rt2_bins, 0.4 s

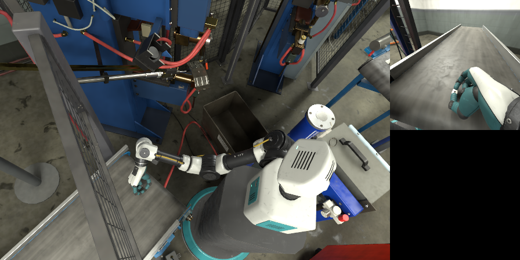R 498 42 908, -46 35 -82, 50 86 9, 3, tips 18 33 107, 19 58 108, 6 44 65, -10 41 58, -22 41 53. Camera 317 256 2114, 2 -44 -90, -97 -24 9

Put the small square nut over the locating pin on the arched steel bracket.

0 128 128 142 128 128 128 255 128 128 128 128 128 128 128 128 130 128 129 130 128 127 130
